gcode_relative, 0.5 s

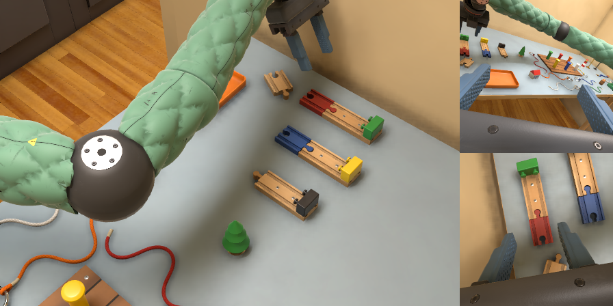R 945 -98 119, 32 -39 -86, -76 -64 1, 53. L 600 276 265, 19 -98 -7, -96 -20 20, 110. Camera 687 -936 900, 7 63 -77, 99 -14 -3

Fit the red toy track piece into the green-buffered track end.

M2
